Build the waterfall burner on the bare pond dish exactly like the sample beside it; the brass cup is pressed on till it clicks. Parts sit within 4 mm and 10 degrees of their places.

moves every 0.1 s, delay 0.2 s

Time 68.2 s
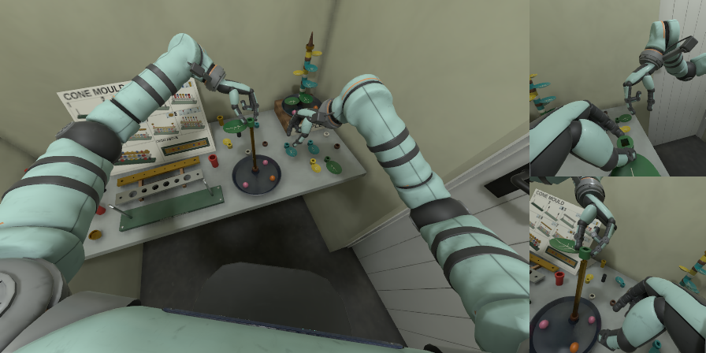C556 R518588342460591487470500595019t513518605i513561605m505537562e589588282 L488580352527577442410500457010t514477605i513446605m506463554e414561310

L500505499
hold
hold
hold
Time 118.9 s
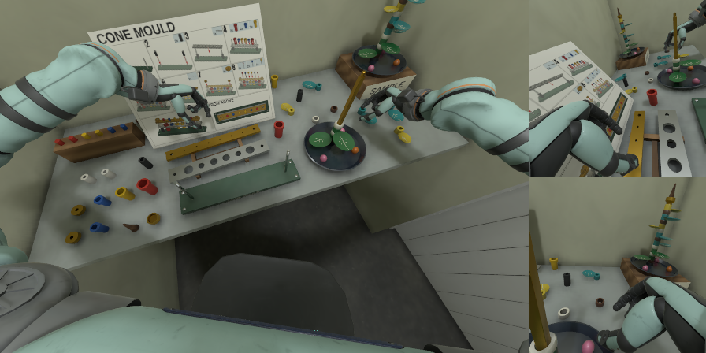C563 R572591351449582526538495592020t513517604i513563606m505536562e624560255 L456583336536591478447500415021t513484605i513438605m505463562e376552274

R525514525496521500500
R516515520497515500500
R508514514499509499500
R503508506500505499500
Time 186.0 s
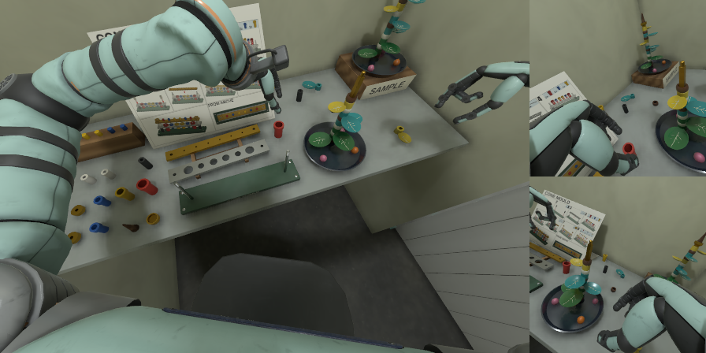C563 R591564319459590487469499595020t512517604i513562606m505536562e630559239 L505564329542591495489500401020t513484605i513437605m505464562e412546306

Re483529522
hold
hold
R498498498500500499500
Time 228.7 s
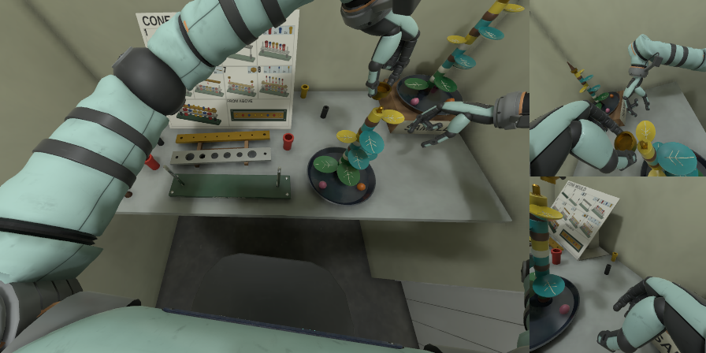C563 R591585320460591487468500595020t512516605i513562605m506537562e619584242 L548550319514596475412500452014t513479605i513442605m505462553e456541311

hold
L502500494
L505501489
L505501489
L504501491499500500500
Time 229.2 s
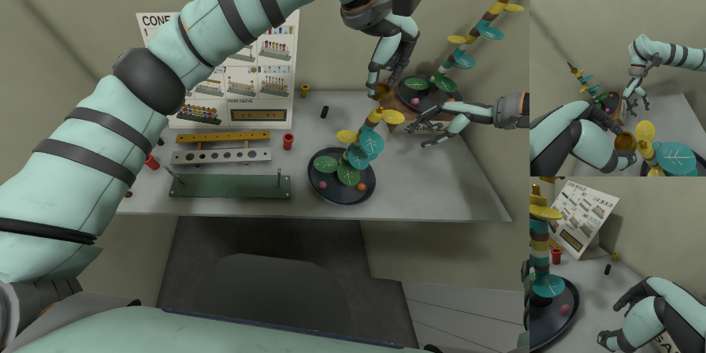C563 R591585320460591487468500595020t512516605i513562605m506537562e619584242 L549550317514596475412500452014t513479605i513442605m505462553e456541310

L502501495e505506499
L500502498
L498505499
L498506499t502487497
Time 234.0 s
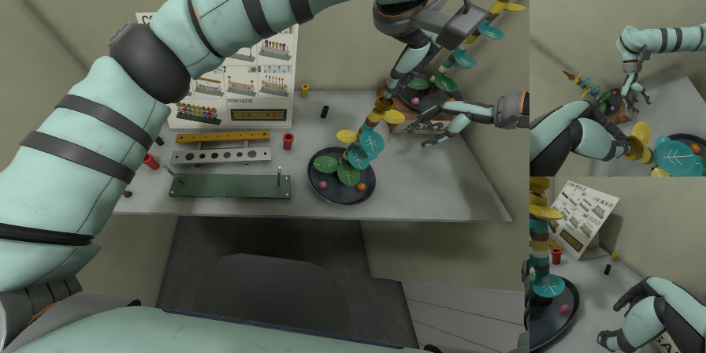C563 R591585320460591487468500595020t512516605i513562605m506537562e619584242 L551550314503600495412500452000t513466605i514456606m505463562e461534309

L499505499t501489496i502510496
L499505499t501497499i501503499m500500497
L499507499t502493497i501507497
L499508499t503483493i503517492m500500497
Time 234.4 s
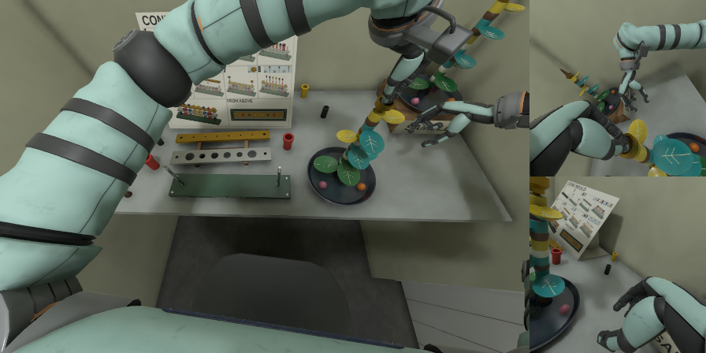C563 R591585320460591487468500595020t512516605i513562605m506537562e619584243 L551552314503600495412500452000t512464604i515457605m505463559e461536309

L499507500500500501500t504475487i505526485
Lm500500498
L499508500m500500498
L499508501i505525486m500500498
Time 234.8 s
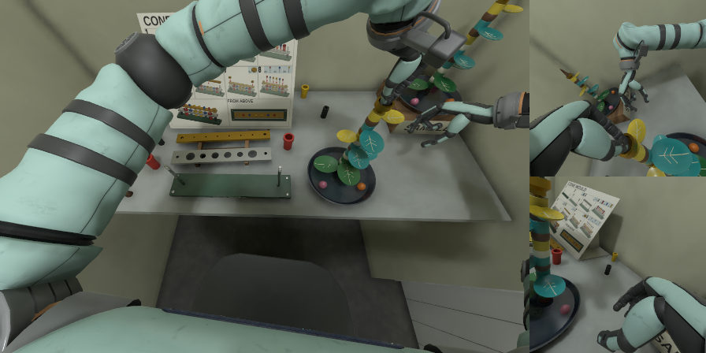C563 R591585321460591487468500595020t512516605i513562605m506537562e619584243 L551553314503600495412500452000t511463604i514458605m505463556e461536310

Lm500499498
hold
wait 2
L500499501
L500497501
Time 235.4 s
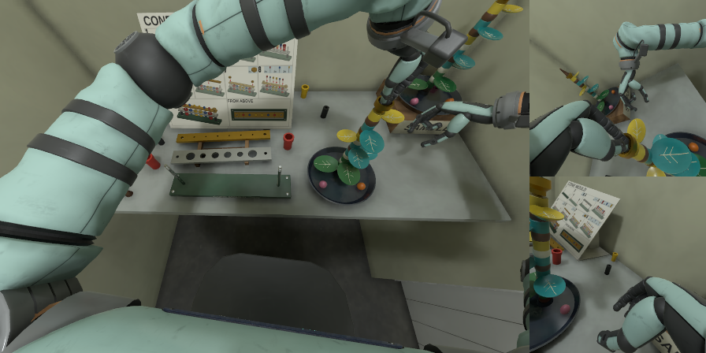C563 R591585321460591487468500595020t512516605i513562605m506537562e619584244 L551553315503600495412500452000t511463604i514458605m505462553e461536310

L499493499
L498487498i503513492
L498489498t507483491
Lt507485492
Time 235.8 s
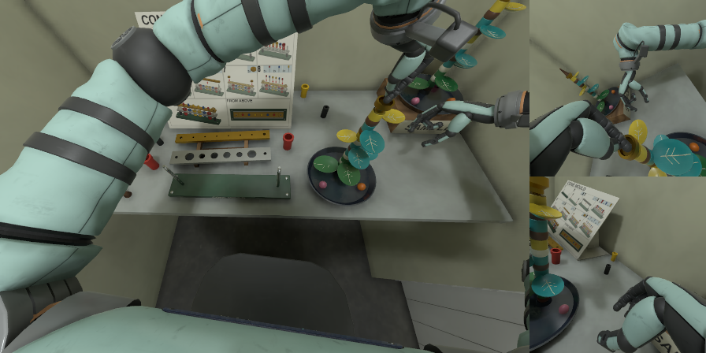C563 R591584320460591487468500595020t512516605i513562605m506537562e619584242 L551550314502600495412499452000t508454600i516470600m505462553e461534309

Lt505502502i499496502m500501502
Lm500501503
Lt505503502i499495502m500501504
Lt506505503i499493503m500501505
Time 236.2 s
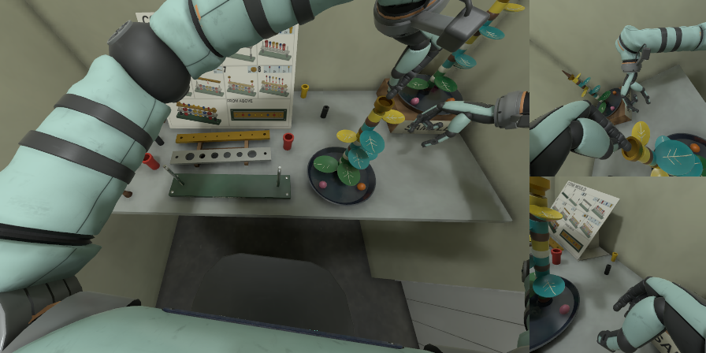C563 R591585320460591487468500595020t512516605i513562605m506537562e619584242 L551549314502600495412500452000t508456601i516467602m505462554e461533309

Lt505506503i498492503m500501505
Lt505507504i499491503m500501505
Lm500500504
Lt505502502i500496501
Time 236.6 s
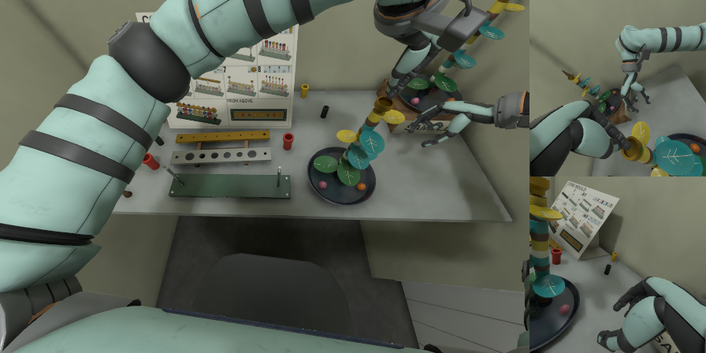C563 R591584320460591487468500595020t512516605i513562605m506537562e619584242 L551549314502600495412500452000t507457602i516466602m505464559e461533309

Lm500500499
L497497499i500497501
L491489497t504506502i500491503m500500499
L481481494499501499500t504516503i499481504m500500501
L465478490498501498500t504519502i499475503m500500502
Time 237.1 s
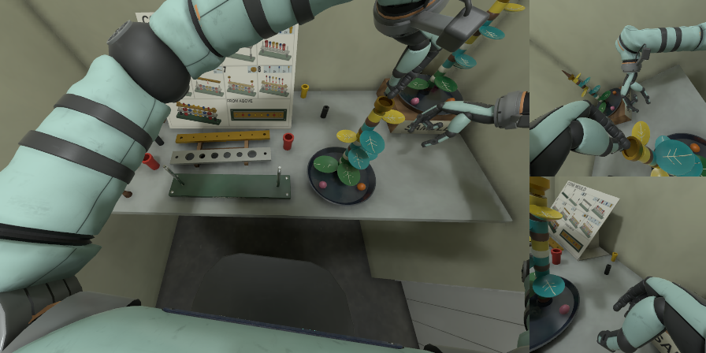C563 R591585320460591487468500595020t512516605i513562605m506537562e619584242 L551549314502600495412500452000t507459603i516465602m505463560e461533309

L451480488497502498500t504521502i500478502m500500503
L441486487497502499500i499489500
L437492488497501499500t501507500e445505500
L436497490496500499500t501503499e443511496
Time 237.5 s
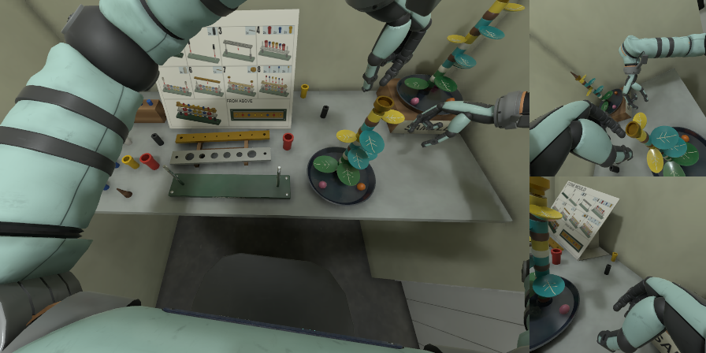C563 R591585320460591487468500595020t512516605i513562605m506537562e619584242 L534541310505600492411501454013t511478605i515441605m505463562e441529311

L436502492496500499500i499500500
L436506493497499500500i499500500
L436508495497499500500
L436511496497499499500t501500500i499500500e441520471
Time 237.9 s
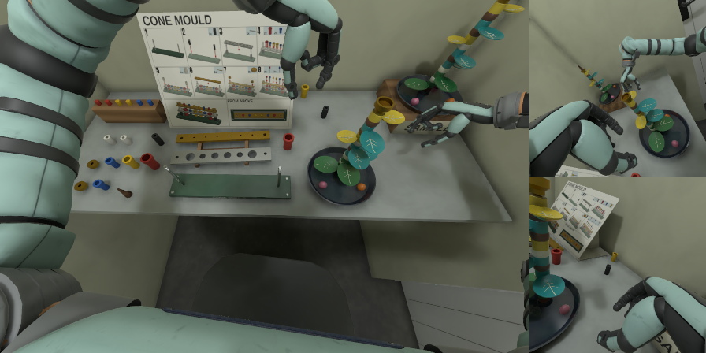C563 R591585320460591487468500595020t512516605i513562605m506537562e619584242 L507541306508599489411502454018t512482605i514439605m505463563e414534307

L436514497497498499500e443522464
L437517498497498500500e445520456
L438518498497498500500e449518449
L439520498497497500500e456517445
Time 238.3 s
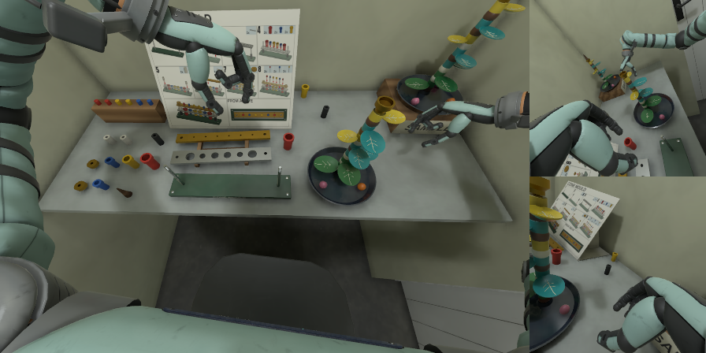C563 R591584320460591487468500595020t512516605i513562605m506537562e619584242 L479546305511598486413503451019t512482605i513439605m505463563e388543290

L440523498498497500500e464520444
L441525499498497500500e474527448
L442527499498498501500e483532454
L442528498497498501500e490533458
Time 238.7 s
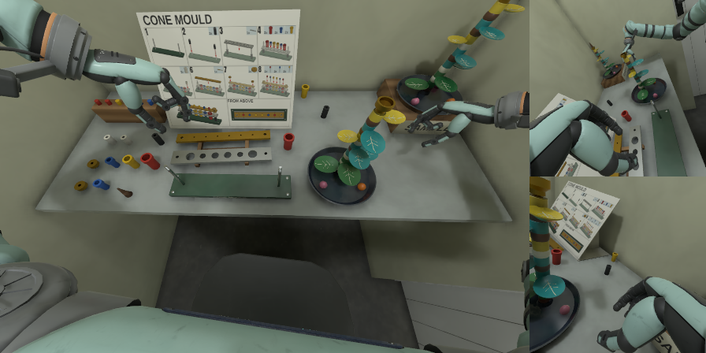C563 R591584320460591487468500595020t512516605i513562605m506537562e619584243 L453556305514598484415504447019t513482605i513439605m505463563e372554266

L443530497497497500500e495532460
L445531497498497500500e499529463
L445533496498498501500e501524467
L446536495497499501500e503522471
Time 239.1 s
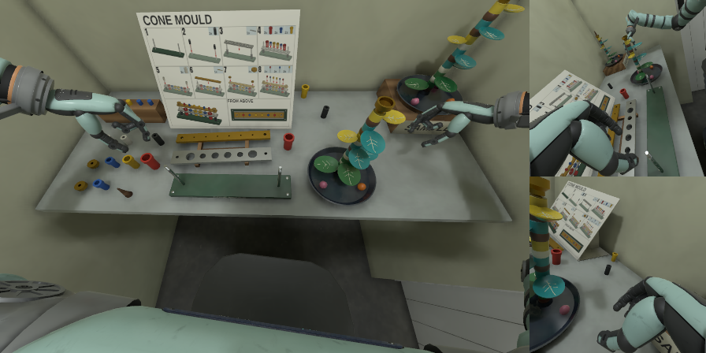C563 R591585320460591487468500595020t512516605i513562605m506537562e619584243 L428569304517597481418504443019t513482605i513439605m505463563e369570247

L449538494497499501500e505520476
L453538492497499501500e506517479
L459537491497499501500
L471531491497499500500
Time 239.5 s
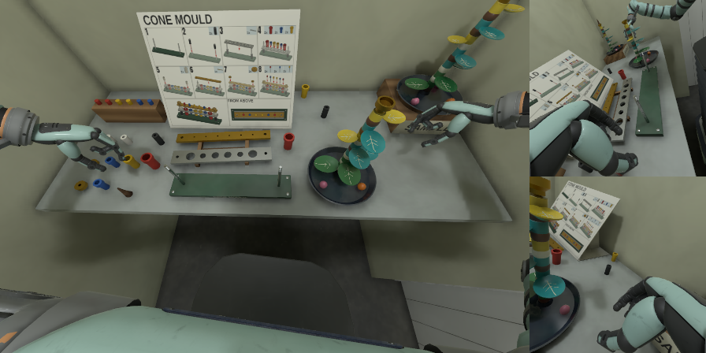C563 R591584320460591487468500595020t512516605i513562605m506537562e619584243 L406586302518596478419502442019t513482605i513439605m505463563e371579235

L482524492
L491513495
hold
hold
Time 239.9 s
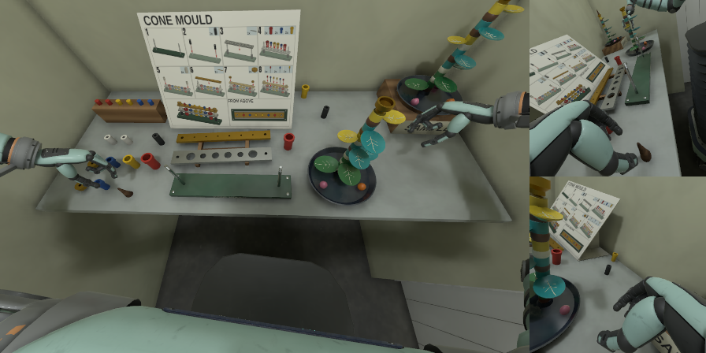C563 R591585321460591487468500595020t512516605i513562605m506537562e620584243 L395597300519595476419501441019t513482605i513439605m505463563e373583231

hold
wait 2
L501499499
hold
hold
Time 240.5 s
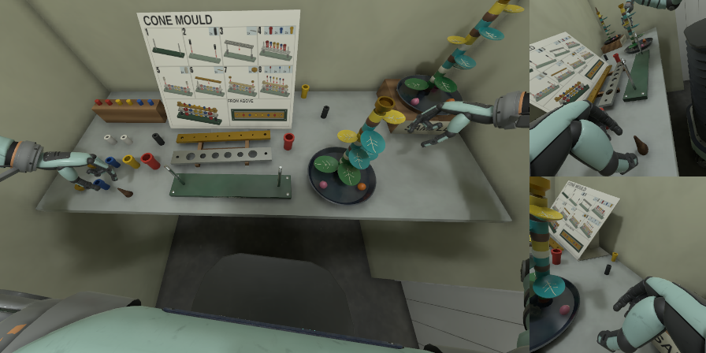C563 R591585321460591487468500595020t512516605i513562605m506537562e619584243 L394599299519595475419500441019t513482605i513439605m505463563e373583231

hold
L507501498500498500500
L513505496500496500500
L511510496500496500500
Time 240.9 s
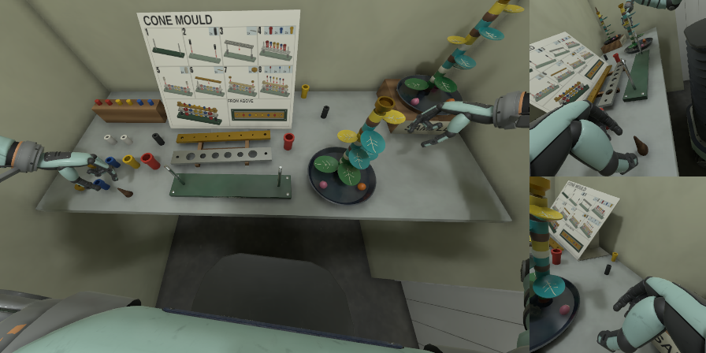C563 R591585321460591487468500595020t512516605i513562605m506537562e619584243 L396599299519595476420500440019t513482605i513439605m505463563e374584230

L507512497e510515499
L504514498500499500500
L501514499
L500513499
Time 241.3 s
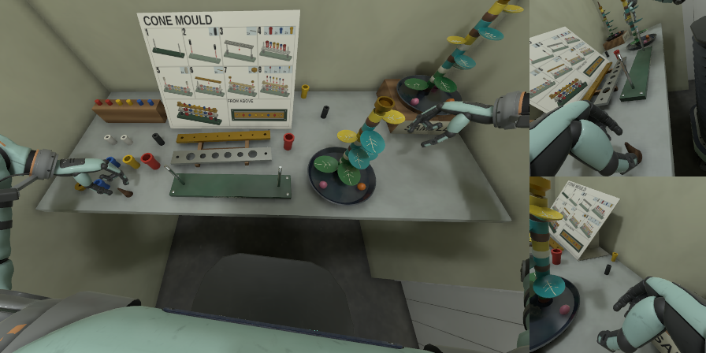C563 R591585321460591487468500595020t512516605i513562605m506537562e619584243 L399604298520595476422500437019t513482605i513439605m505463563e376589229

L500512499
L501506499
hold
L500499499
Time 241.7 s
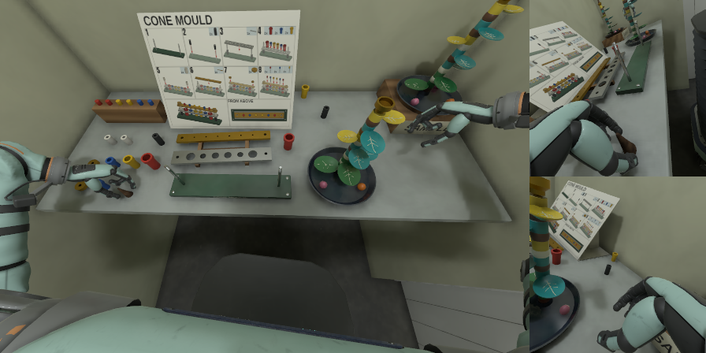C563 R591585321460591487468500595020t512516605i513562605m506537562e619584243 L399610298520595476423500437019t513482605i513439605m505463563e380593228

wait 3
Lt500495500i500504500
hold
Lt500495500
Lt500495500i500504500
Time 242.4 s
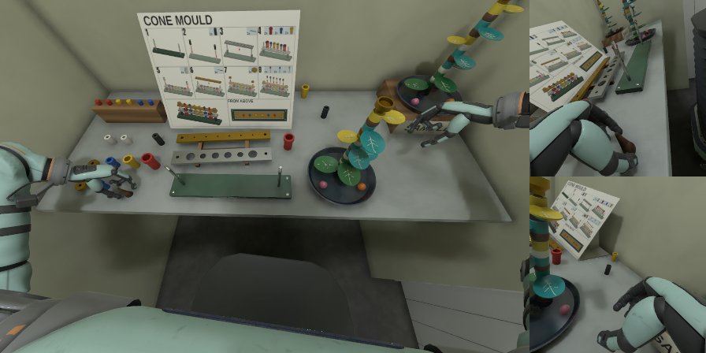C563 R591585321460591487468500595020t512516605i513562605m506537562e619584243 L399610298520595476423500437017t513481605i513440605m505463563e380593228

Lt500496500
Lt500496500i500504500
Lt500496500i500504500
Lt500495500i500504500
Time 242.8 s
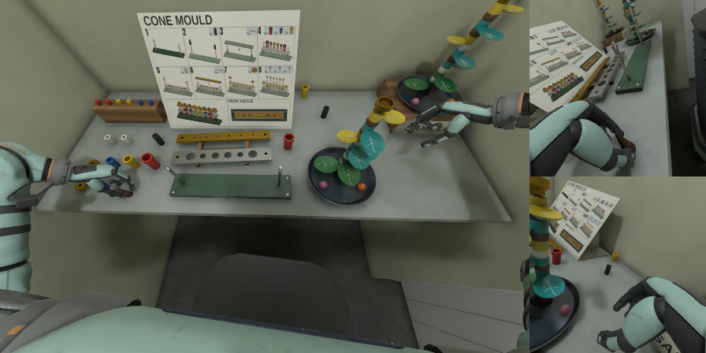C563 R591585321460591487468500595020t512516605i513562605m506537562e619584243 L399610298520595476423500437008t513475605i513445605m505463563e380593228

Lt500495500i500504500
Lt500499500i499500500
Lt500496498i500504498m500500499
Lt500495498i501505498m500500497
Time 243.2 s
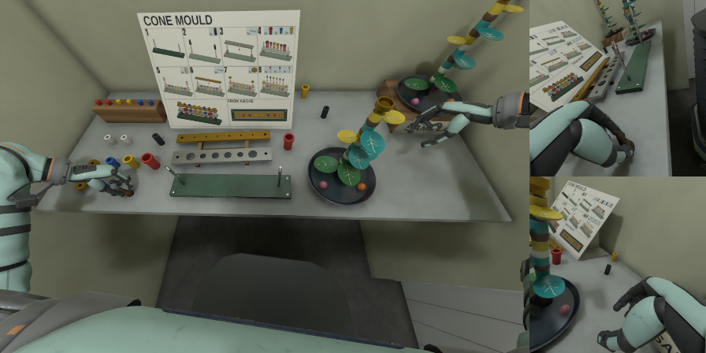C563 R591585321460591487468500595020t512516605i513562605m506537562e619584243 L399610298520595476423500437003t513472605i513448605m505463563e380593228

Lt500494498i501506498
Li501505499m500500497
Lm500500497
hold
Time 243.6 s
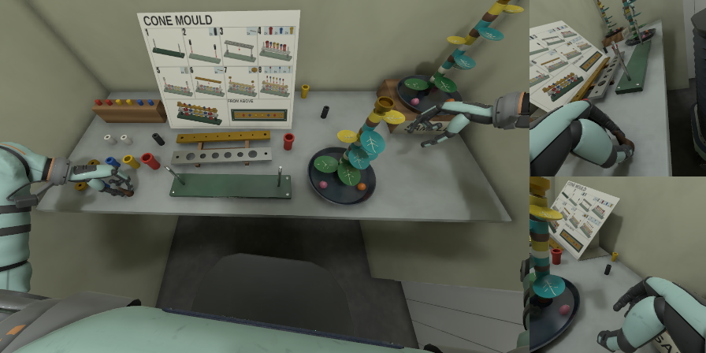C563 R591585321460591487468500595020t512516605i513562605m506537562e619584243 L399610298520595476423500437003t513471604i513448605m505463560e380593228

L502493500m500500497
L506484501
L514474503e492490509
L525466507e491488516
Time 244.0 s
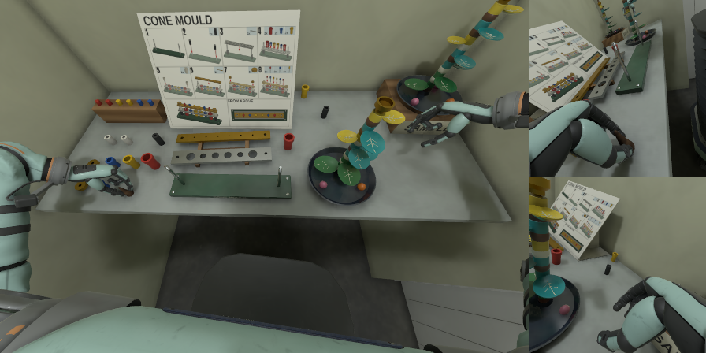C563 R591585321460591487468500595020t512516605i513562605m506537562e619584243 L400609298520595476423500437003t512471604i513449605m505463557e379593228

L534462511501500501500e490485523
L541462513e491483529
L546464514e494483535
L548467515501501499500e497483540
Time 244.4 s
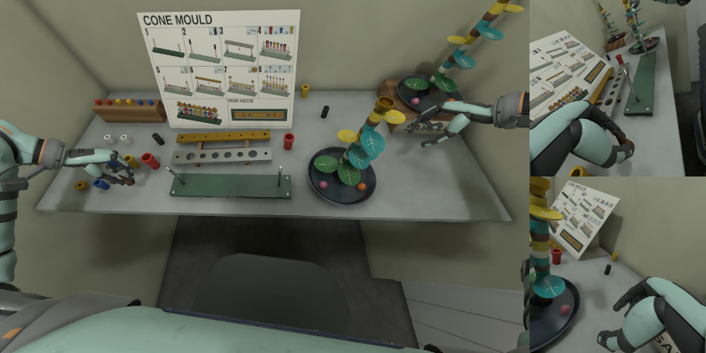C563 R591585321460591487468500595020t512516605i513562605m506537562e619584243 L412594302518596477423499437003t512471604i513449605m505463556e374584238

L550469515e501483544
L551471514501501499500e505483546
L552472513e510482548
L553473512501501498500e515482550
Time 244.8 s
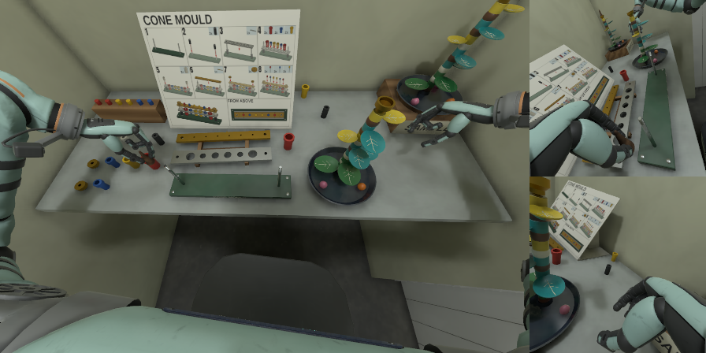C563 R591585320460591487468500595020t512516605i513562605m506537562e619584243 L431582308517596477422499438003t512471604i513449605m505463556e373578251

L554473512e520483551
L554475512501501498500e527485551
L555476510501502498500e533487549
L556477509e538488546
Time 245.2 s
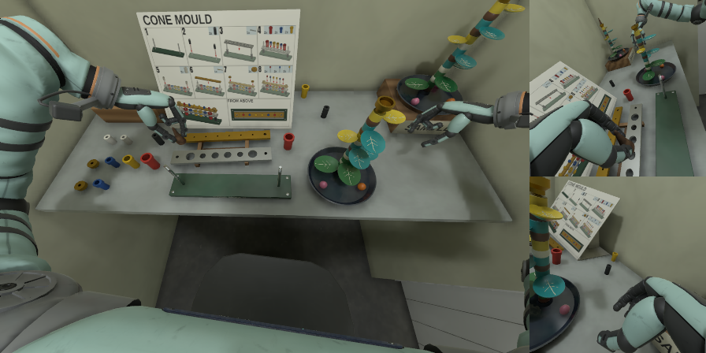C563 R591584320460591487468500595020t512516605i513562605m506537562e619584243 L457569315517596477421499439003t512471604i513449605m505463556e382566279

L556478508500501498500t502494499e542488543
L556479506500501498500e546488539
L557480505500501498500e548488535
L558480504e551487530
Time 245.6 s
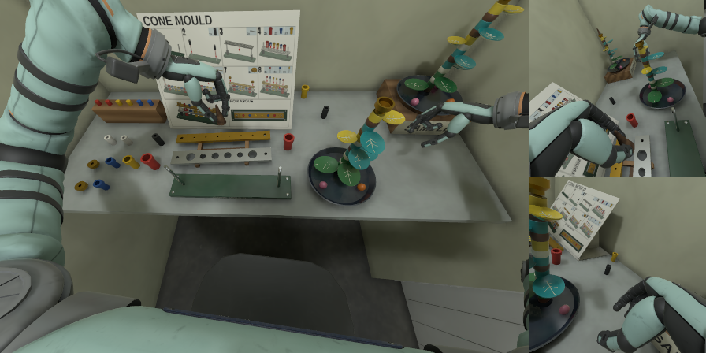C563 R591585320460591487468500595020t512516605i513562605m506537562e619584243 L478561319517595476419500441002t513471604i513448605m505463556e395562294

L558482502501501498500e552487525
L558483500e553487520
L558484499500500499500e554487515
L559485497500499499500e555485510
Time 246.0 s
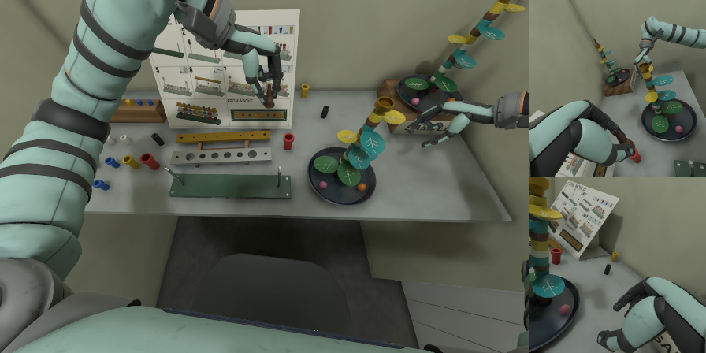C563 R591585320460591487468500595020t512516605i513562605m506537562e619584242 L506552320518595475418500443002t514471605i513448605m505463556e422552309

L557488494e553486506
L554490492501499500500e550488502
L545492492501498500500
L533495493
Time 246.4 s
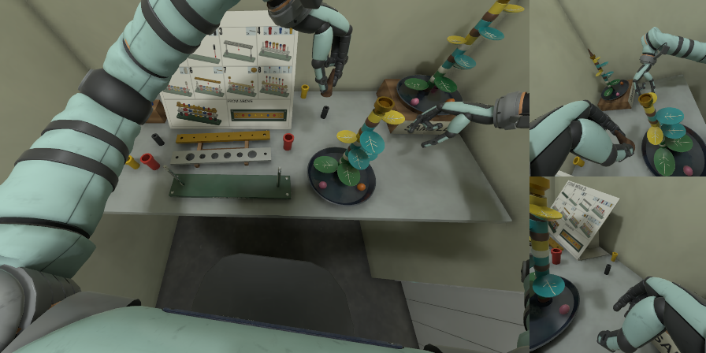C563 R591585320460591487468500595020t512516605i513562605m506537562e619584242 L529548320518595474418500442002t514471605i513448605m505463556e440547312

L520497494
L508499497
Lt499495498
hold
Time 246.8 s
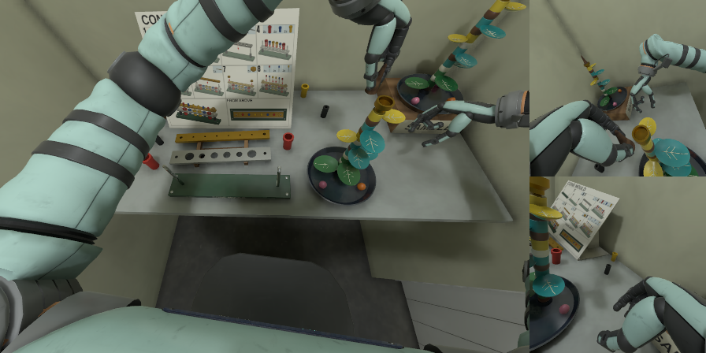C563 R591584320460591487468500595020t512516605i513562605m506537562e619584242 L544545317518595475419499441002t514471605i513448605m505463556e454542311

hold
L499498498
L500498498
L505499496
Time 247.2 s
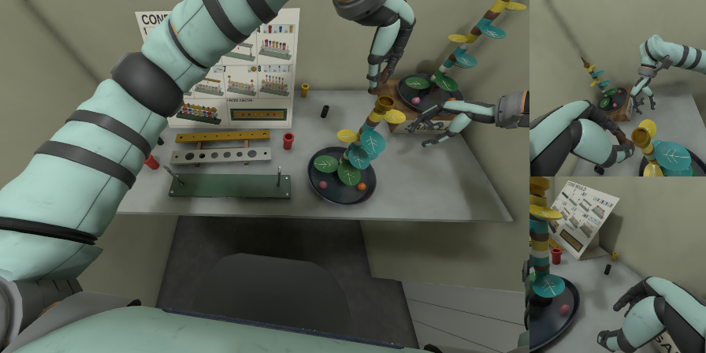C563 R591584320460591487468500595020t512516605i513562605m506537562e619584242 L545546317518595475419500441002t513471604i513448605m505463556e454542311

L511500493501500499500
L512500492
L511500493
L506500496500500499500
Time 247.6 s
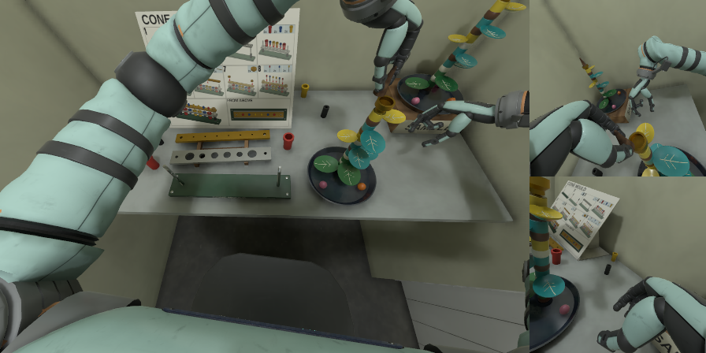C563 R591584320460591487468500595020t512516605i513562605m506537562e619584242 L548546315519595476419501441002t512471604i513448605m505463556e457542310

L500500498
L498501499
L498502499
L499502498
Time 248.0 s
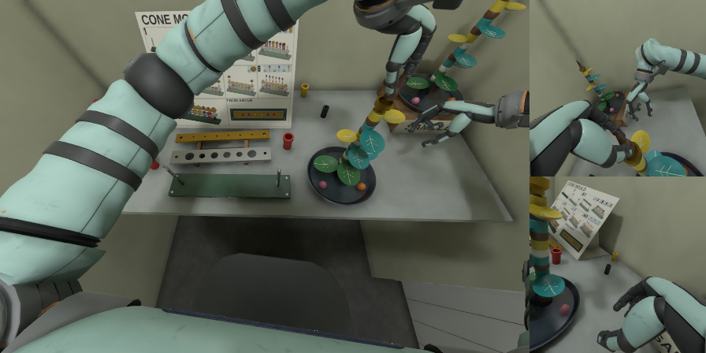C563 R591584320460591487468500595020t512516605i513562605m506537562e619584242 L551547314520595476419501441002t512471604i513448605m505463556e458543310

L499502499
L499502499t501495499
L499502499
hold
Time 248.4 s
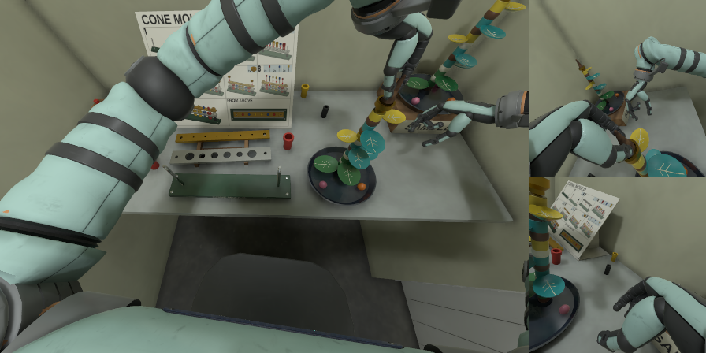C563 R591584320460591487468500595020t512516605i513562605m506537562e619584242 L551548314520595476419501441002t512471604i513448605m505463556e458543310

hold
hold
hold
hold
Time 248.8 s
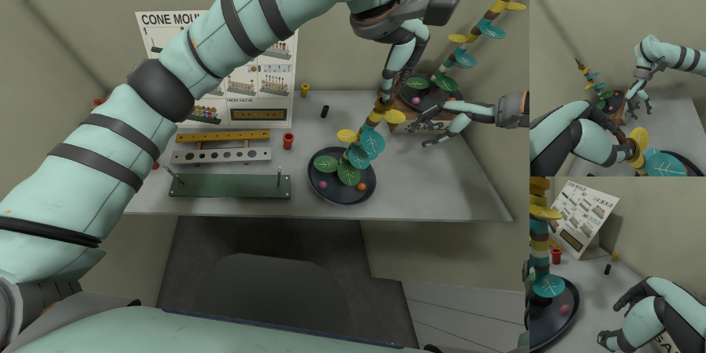C563 R591584320460591487468500595020t512516605i513562605m506537562e619584242 L551549314520595476419501441002t513471605i513448605m505463556e458544310

L497498498
hold
hold
hold
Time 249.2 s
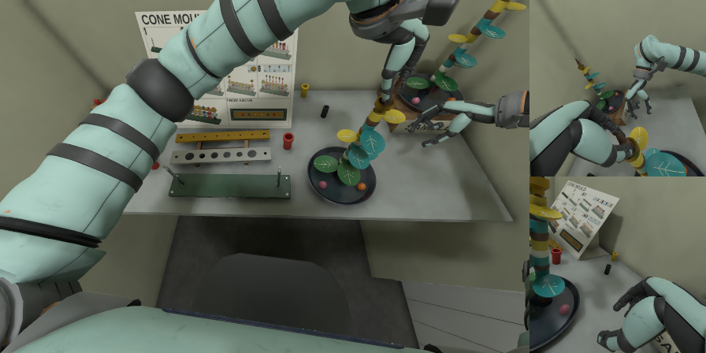C563 R591584320460591487468500595020t512516605i513562605m506537562e619584242 L550549314520595476419501441002t513471605i513448605m505463556e458544310

Lt501497499i500503499
L499499499t500500499i500501500
Lt500501500i500499500
Lt500502500i500498500
Lt500502500i500497500
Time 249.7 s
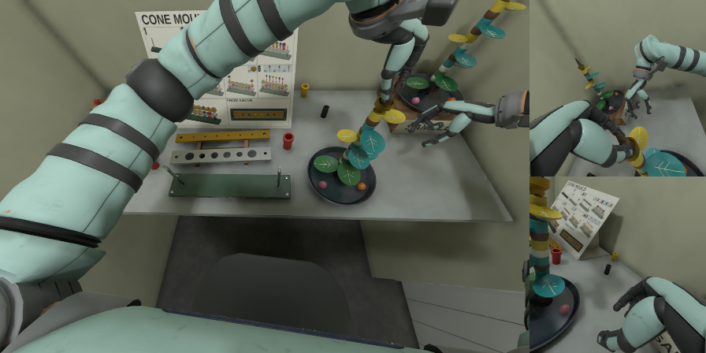C563 R591584320460591487468500595020t512516605i513562605m506537562e619584242 L550549314520595476419501441004t513472604i513448605m505463556e458544310

Lt500503500i500497500
Lt500509500i500492500m500500502
Li500494500m500501504
hold
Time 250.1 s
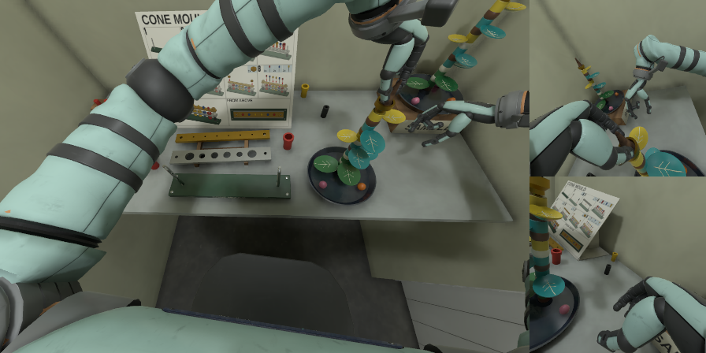C563 R591584320460591487468500595020t512516605i513562605m506537562e619584242 L550549314520595476419501441008t513475604i513445605m505463556e458544310

Lm500500504
hold
Lm500500502
L497493501
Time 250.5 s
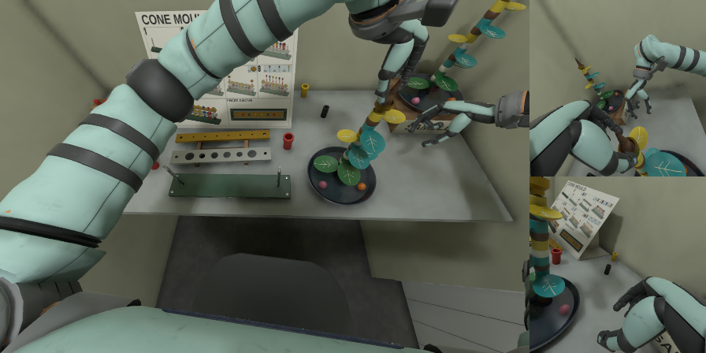C563 R591584320460591487468500595020t512516605i513562605m506537562e619584242 L550549314520595476419501441018t513482604i513439605m505463561e458544310

L495484503m500500501
L491476508
L485470515
L479468522e494485500
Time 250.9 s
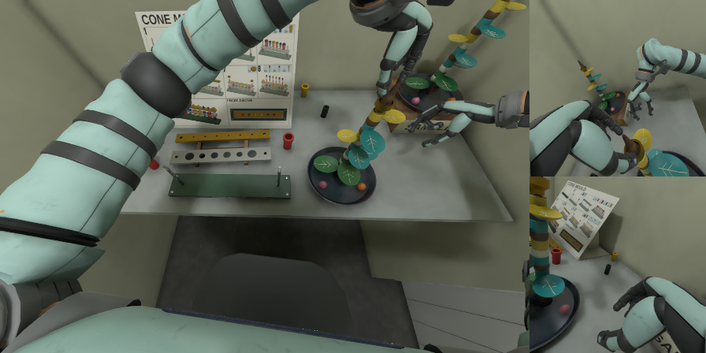C563 R591584320460591487468500595020t512516605i513562605m506537562e619584242 L549543316519595476419501441018t513482604i513439605m505464562e457540310

L473472529
L470479533
L470486533
L474489528
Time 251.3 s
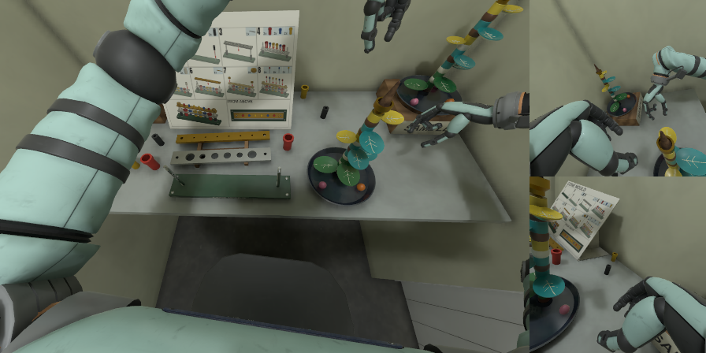C563 R591585320460591487468500595020t512516605i513562605m506537562e619584243 L538533329520595475419501441018t513482604i513439605m505463562e452535311

L480493520
L488495511
L494497504
hold
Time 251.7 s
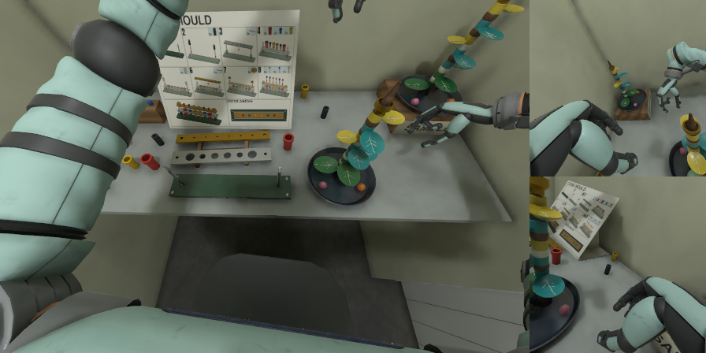C563 R591585320460591487468500595020t512516605i513562605m506537562e619584242 L530530339520595475419501441018t513482604i513439605m505463562e449533311

L499499499
hold
hold
hold
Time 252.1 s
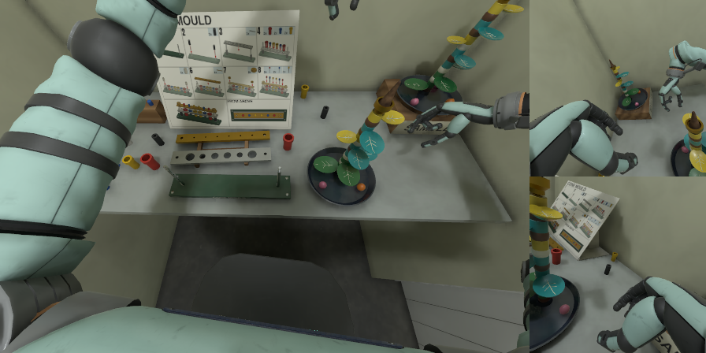C563 R591585320460591487468500595020t512516605i513562605m506537562e619584242 L530530339520595476419501441018t513482604i513439605m505463562e449533311

hold
hold
hold
hold
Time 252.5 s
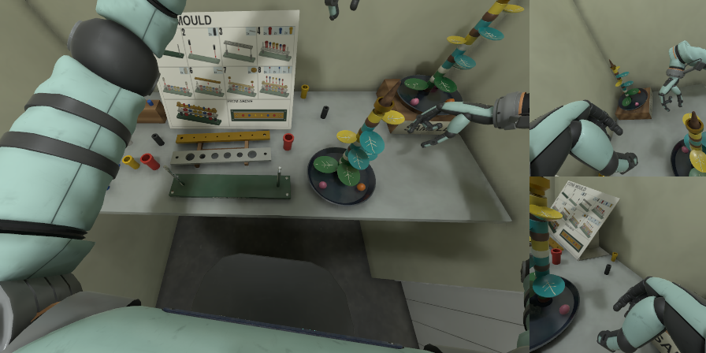C563 R591585320460591487468500595020t512516605i513562605m506537562e619584242 L530530339520595476419501441018t513482604i513439605m505463562e449533311

done
